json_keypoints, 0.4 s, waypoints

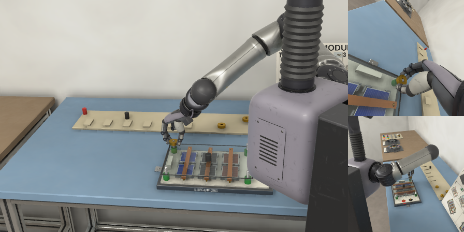R 487 -53 59, 1 1 -100, 96 28 1, 19, tips 12 23 104, 21 55 105, 5 55 105, -9 36 47. Base. Camera -361 642 694, 69 -57 -45, -65 -75 -5
{"arm": {"points": [486.4, -53.8, 178.7, 468.2, -58.2, 58.5, 506.0, -47.1, 58.9], "thumb": [12.4, 23.3, 104.4], "index": [20.7, 55.1, 105.3], "middle": [4.5, 55.5, 105.2], "ring": [-8.7, 35.7, 47.3]}, "base": [0.0, 0.0, 0.000]}

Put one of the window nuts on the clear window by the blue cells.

{"arm": {"points": [485.9, -51.3, 178.1, 478.5, -43.9, 58.0, 496.3, -59.7, 58.2], "thumb": [14.7, 44.6, 97.6], "index": [19.0, 45.4, 102.4], "middle": [4.3, 44.7, 101.4], "ring": [-8.7, 35.7, 47.2]}, "base": [-0.2, -0.1, 0.000]}
